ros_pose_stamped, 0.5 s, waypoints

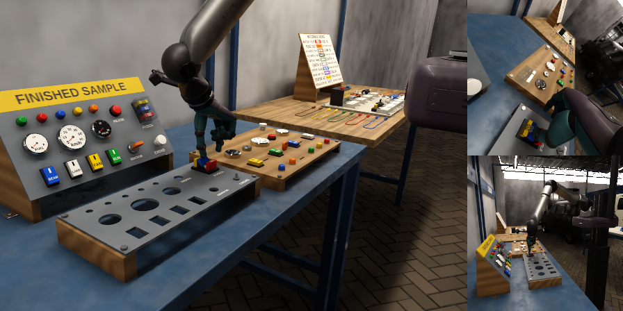R 566 33 59, -2 0 -100, 0 -100 0, 22, tips 19 20 125, 15 73 125, 6 43 74, -10 40 66, -21 39 59. Base. Camera 58 682 335, 53 -78 -33, -82 -57 4
pose: {position: {x: 0.5658, y: 0.0332, z: 0.0592}, orientation: {x: 1.000, y: 0.000, z: -0.011, w: 0.001}}
gripper: {position: 0.0225}
thumb: {thumb_x: 0.0188, thumb_y: 0.0205, thumb_z: 0.1246}
index: {index_x: 0.0153, index_y: 0.0727, index_z: 0.1248}
middle: {middle_x: 0.0063, middle_y: 0.0432, middle_z: 0.0743}
ring: {ring_x: -0.0098, ring_y: 0.0404, ring_z: 0.0659}
little: {little_x: -0.0209, little_y: 0.0394, little_z: 0.0592}
base: {forward: 0.0000, left: 0.0000, turn_left: 0.000}

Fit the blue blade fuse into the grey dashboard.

pose: {position: {x: 0.5719, y: 0.0517, z: 0.0608}, orientation: {x: 0.979, y: 0.000, z: -0.203, w: 0.001}}
gripper: {position: 0.0222}
thumb: {thumb_x: 0.0156, thumb_y: 0.0207, thumb_z: 0.1246}
index: {index_x: 0.0152, index_y: 0.0720, index_z: 0.1248}
middle: {middle_x: 0.0063, middle_y: 0.0433, middle_z: 0.0745}
little: {little_x: -0.0207, little_y: 0.0395, little_z: 0.0593}
base: {forward: 0.0001, left: 0.0000, turn_left: 0.000}
